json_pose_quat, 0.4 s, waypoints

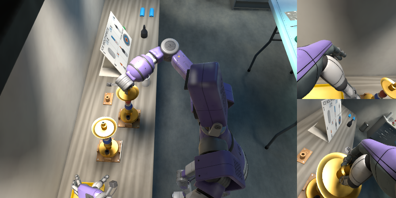R 441 -349 305, 1 -1 -100, -11 -99 1, 21, tips 14 26 124, 24 62 125, 7 63 125, -10 43 56. L 518 231 472, 7 -76 -64, -100 -9 0, 96, tips 15 12 123, 21 -106 124, 4 -106 125, -13 -107 122. Base. Camera 293 601 1522, 2 -59 -81, -100 -5 2
{"right": {"position": [0.441, -0.349, 0.305], "rotation": [0.005, 0.998, -0.056, 0.004], "gripper": 0.021, "thumb": [0.014, 0.026, 0.124], "index": [0.024, 0.062, 0.125], "middle": [0.007, 0.063, 0.125], "ring": [-0.010, 0.043, 0.056]}, "left": {"position": [0.518, 0.231, 0.472], "rotation": [0.286, 0.670, -0.610, 0.312], "gripper": 0.096, "thumb": [0.015, 0.012, 0.123], "index": [0.021, -0.106, 0.124], "middle": [0.004, -0.106, 0.125], "ring": [-0.013, -0.107, 0.122]}, "base": [0.000, 0.000, 0.000]}

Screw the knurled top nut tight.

{"right": {"rotation": [0.006, 0.968, -0.249, 0.001], "gripper": 0.006, "thumb": [0.017, 0.045, 0.119], "index": [0.022, 0.052, 0.122], "middle": [0.006, 0.052, 0.121]}, "left": {"position": [0.518, 0.230, 0.473]}}
